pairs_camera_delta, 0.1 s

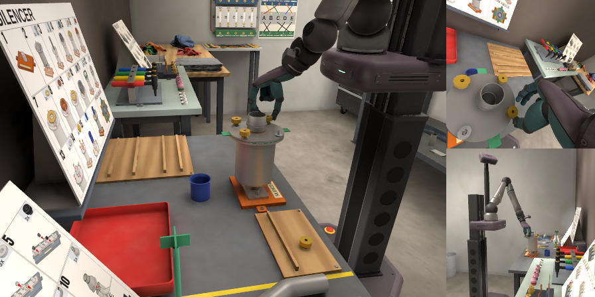R 113 -93 842, -2 91 42, -83 -25 50, 30, tips 11 23 125, 23 68 125, 6 68 125, -10 40 66, -22 39 59. Base. Camera 469, 2 -91 -42

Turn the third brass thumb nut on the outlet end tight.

position x=-1 y=+17 z=-36 rotation rx=-0.1 ry=+0.0 rz=+0.1 grip=-2 thumb thumb_x=+4 thumb_y=+2 thumb_z=+0 index index_x=+0 index_y=-1 index_z=+0 middle middle_x=+0 middle_y=+1 middle_z=+0 ring ring_x=+0 ring_y=+0 ring_z=+0 little little_x=+0 little_y=+0 little_z=+0 | base forward=+0 left=+0 turn_left=+0.0
